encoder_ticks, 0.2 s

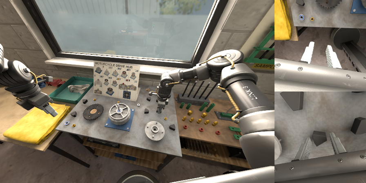R joints 100 25 -127 95 -57 6 88, 540 -233 30, 0 0 -100, 94 -33 0, 50. L joints 135 50 -126 123 -76 23 127, 430 361 251, 0 0 -100, -49 -87 0, 33. Torso joints 762. Base. Head -7 43. Camera 133 -10 614, 73 -9 -68, -12 -99 0
3181,2330,607,3127,1399,2120,3055,50,3584,2621,618,3448,1180,2314,3497,33,762,0,0,2048,1968,2533

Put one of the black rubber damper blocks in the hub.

3181,2330,607,3127,1399,2120,3054,10,3584,2621,618,3447,1180,2314,3497,33,762,0,0,2048,1968,2533
